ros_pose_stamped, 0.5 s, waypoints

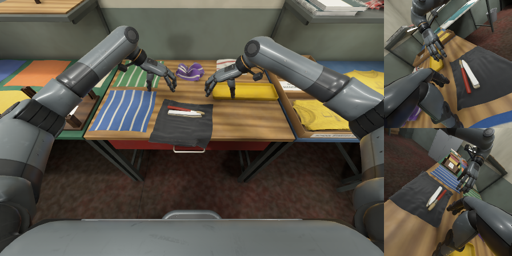R 610 -125 868, 0 0 -100, 19 98 0, 96, tips 17 -9 123, 29 103 125, 6 104 124, -18 104 121. L 648 138 869, 1 0 -100, -8 100 0, 93, tips 17 7 123, 28 -100 125, 6 -103 125, -18 -102 121. Base. Head 0 55. Camera 122 0 1305, 57 0 -82, 0 -100 0
right_pose: {position: {x: 0.6105, y: -0.1245, z: 0.8675}, orientation: {x: 0.096, y: 0.995, z: 0.002, w: 0.002}}
right_gripper: {position: 0.0955}
right_thumb: {thumb_x: 0.0169, thumb_y: -0.0088, thumb_z: 0.1232}
right_index: {index_x: 0.0287, index_y: 0.1025, index_z: 0.1247}
right_middle: {middle_x: 0.0056, middle_y: 0.1040, middle_z: 0.1245}
right_ring: {ring_x: -0.0177, ring_y: 0.1040, ring_z: 0.1209}
left_pose: {position: {x: 0.6475, y: 0.1380, z: 0.8690}, orientation: {x: -0.039, y: 0.999, z: -0.001, w: 0.003}}
left_gripper: {position: 0.0926}
left_thumb: {thumb_x: 0.0166, thumb_y: 0.0073, thumb_z: 0.1235}
left_index: {index_x: 0.0285, index_y: -0.1003, index_z: 0.1254}
left_middle: {middle_x: 0.0056, middle_y: -0.1031, middle_z: 0.1246}
left_ring: {ring_x: -0.0176, ring_y: -0.1023, ring_z: 0.1209}
base: {forward: 0.0000, left: 0.0000, turn_left: 0.000}
head: {pan: -0.001, tilt: 0.959}

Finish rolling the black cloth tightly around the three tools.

right_pose: {position: {x: 0.6110, y: -0.1134, z: 0.8634}, orientation: {x: 0.088, y: 0.996, z: 0.002, w: 0.002}}
right_gripper: {position: 0.0826}
right_thumb: {thumb_x: 0.0170, thumb_y: -0.0016, thumb_z: 0.1238}
right_index: {index_x: 0.0283, index_y: 0.0979, index_z: 0.1248}
right_middle: {middle_x: 0.0056, middle_y: 0.0965, middle_z: 0.1244}
right_ring: {ring_x: -0.0173, ring_y: 0.0952, ring_z: 0.1209}
left_pose: {position: {x: 0.6466, y: 0.1343, z: 0.8643}, orientation: {x: -0.019, y: 1.000, z: -0.002, w: 0.003}}
left_gripper: {position: 0.0859}
left_thumb: {thumb_x: 0.0166, thumb_y: 0.0049, thumb_z: 0.1236}
left_index: {index_x: 0.0281, index_y: -0.0971, index_z: 0.1247}
left_middle: {middle_x: 0.0056, middle_y: -0.0982, middle_z: 0.1247}
left_ring: {ring_x: -0.0172, ring_y: -0.0948, ring_z: 0.1208}
